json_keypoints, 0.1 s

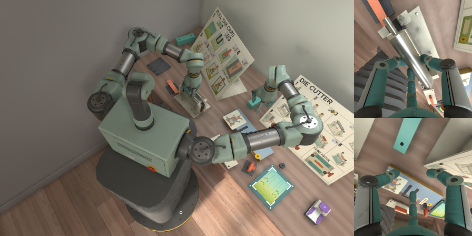R 498 -367 130, 0 0 -100, -51 -86 0, 66, tips 0 -41 146, 36 21 147, -35 20 147. L 431 -13 113, 0 0 -100, 90 -43 0, 26, tips 0 25 147, 14 -13 144, -13 -13 144. Base. Camera -246 -273 1110, 43 23 -87, 45 -89 -1
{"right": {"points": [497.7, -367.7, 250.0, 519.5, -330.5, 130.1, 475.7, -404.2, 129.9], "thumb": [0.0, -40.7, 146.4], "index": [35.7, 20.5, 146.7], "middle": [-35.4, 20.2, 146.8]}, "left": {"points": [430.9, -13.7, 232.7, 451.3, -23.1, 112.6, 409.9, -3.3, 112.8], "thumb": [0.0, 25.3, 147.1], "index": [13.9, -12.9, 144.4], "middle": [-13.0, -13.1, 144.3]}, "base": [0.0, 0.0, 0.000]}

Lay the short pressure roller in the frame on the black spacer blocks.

{"right": {"points": [497.4, -367.4, 250.2, 519.3, -330.1, 130.3, 475.3, -404.1, 130.2], "thumb": [0.0, -40.8, 146.4], "index": [35.8, 20.5, 146.7], "middle": [-35.4, 21.0, 146.7]}, "left": {"points": [430.4, -13.3, 206.2, 444.6, -19.7, 86.2, 416.5, -6.3, 86.2], "thumb": [0.0, 1.2, 136.4], "index": [-3.1, 2.0, 132.5], "middle": [5.1, 2.9, 130.9]}, "base": [0.2, 0.2, 0.000]}
